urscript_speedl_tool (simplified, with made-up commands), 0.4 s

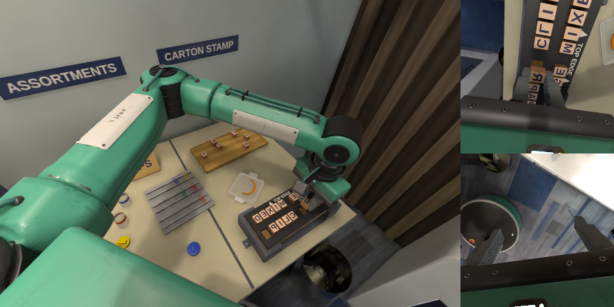R 599 250 -4, 0 100 0, 93 0 -37, 110. L 197 452 273, 0 100 0, -50 0 86, 21. Base. Head 22 45. Camera 557, 0 71 70, 100 0 0

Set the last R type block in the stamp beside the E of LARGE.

right: speedl(in_tool([0.000, 0.000, 0.000, 0.00, 0.00, 0.00]), a=5)
right: rq_move(0)
left: speedl(in_tool([0.000, -0.001, 0.052, 0.01, -0.02, -0.02]), a=5)
left: rq_move(255)
set_base([0.000, 0.000, 0.000])
set_head([0.00, 0.00])
